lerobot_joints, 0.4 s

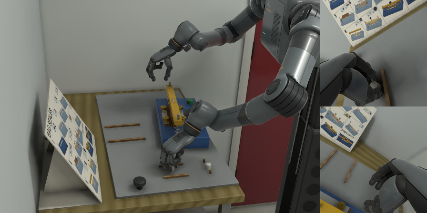R joints 18 47 -42 124 15 -79 59, 521 -151 208, 0 0 -100, 100 0 0, 34, tips 16 22 124, 26 72 125, 6 72 125, -13 40 67. L joints 31 59 -83 106 5 -66 114, 485 234 29, -1 0 -100, -89 -46 1, 11, tips 17 -33 123, 25 -61 125, 6 -60 124, -13 -40 60. Torso joints 850. Base. Camera 591 1430 840, -4 -90 -44, -100 3 3
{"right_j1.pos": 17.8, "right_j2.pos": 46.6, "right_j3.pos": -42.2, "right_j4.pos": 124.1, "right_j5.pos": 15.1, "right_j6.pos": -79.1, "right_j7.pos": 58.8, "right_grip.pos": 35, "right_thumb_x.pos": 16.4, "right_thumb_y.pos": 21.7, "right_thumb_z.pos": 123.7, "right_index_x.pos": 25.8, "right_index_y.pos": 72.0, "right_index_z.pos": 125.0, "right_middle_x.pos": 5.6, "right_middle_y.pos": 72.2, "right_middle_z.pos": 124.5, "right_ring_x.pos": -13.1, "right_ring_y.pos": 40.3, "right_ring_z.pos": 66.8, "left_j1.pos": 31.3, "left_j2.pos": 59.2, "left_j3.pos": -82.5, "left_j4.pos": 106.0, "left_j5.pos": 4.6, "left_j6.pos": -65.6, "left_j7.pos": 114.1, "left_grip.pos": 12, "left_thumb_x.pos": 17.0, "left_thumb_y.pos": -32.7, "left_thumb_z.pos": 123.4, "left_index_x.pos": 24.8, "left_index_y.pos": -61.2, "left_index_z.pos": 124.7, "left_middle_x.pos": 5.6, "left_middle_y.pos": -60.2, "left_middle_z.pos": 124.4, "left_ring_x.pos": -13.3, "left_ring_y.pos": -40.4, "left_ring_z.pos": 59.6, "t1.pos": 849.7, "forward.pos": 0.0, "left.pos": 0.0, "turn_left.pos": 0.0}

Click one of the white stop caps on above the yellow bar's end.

{"right_j1.pos": 17.7, "right_j2.pos": 46.6, "right_j3.pos": -42.2, "right_j4.pos": 124.0, "right_j5.pos": 15.0, "right_j6.pos": -78.9, "right_j7.pos": 58.8, "right_grip.pos": 36, "right_thumb_x.pos": 16.4, "right_thumb_y.pos": 21.9, "right_thumb_z.pos": 123.7, "right_index_x.pos": 25.4, "right_index_y.pos": 72.8, "right_index_z.pos": 125.0, "right_middle_x.pos": 5.6, "right_middle_y.pos": 72.7, "right_middle_z.pos": 124.5, "right_ring_x.pos": -13.1, "right_ring_y.pos": 40.3, "right_ring_z.pos": 66.9, "left_j1.pos": 34.1, "left_j2.pos": 64.7, "left_j3.pos": -83.6, "left_j4.pos": 113.3, "left_j5.pos": 5.4, "left_j6.pos": -63.4, "left_j7.pos": 109.2, "left_grip.pos": 0, "left_thumb_x.pos": 17.0, "left_thumb_y.pos": -41.7, "left_thumb_z.pos": 120.4, "left_index_x.pos": 24.8, "left_index_y.pos": -57.2, "left_index_z.pos": 122.7, "left_middle_x.pos": 5.6, "left_middle_y.pos": -55.3, "left_middle_z.pos": 122.4, "left_ring_x.pos": -13.3, "left_ring_y.pos": -41.8, "left_ring_z.pos": 56.7, "t1.pos": 850.7, "forward.pos": 0.0, "left.pos": 0.0, "turn_left.pos": 0.0}
